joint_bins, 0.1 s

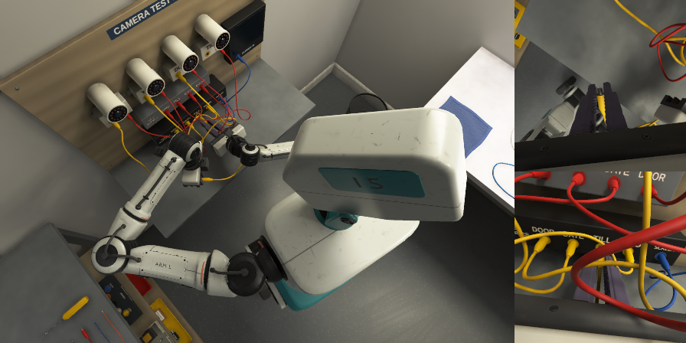R joints 44 3 -71 89 -20 -66 -112, 606 98 82, 91 22 -34, 23 -97 0, 13. L joints 84 54 -76 119 91 -100 -57, 392 223 129, 0 0 -100, 85 -52 0, 13. Torso joints 347. Base. Camera 53 242 1038, 27 -21 -94, -51 -86 4

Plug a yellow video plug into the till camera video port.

129 127 128 126 128 129 128 0 128 128 128 128 128 128 128 0 128 128 128 128
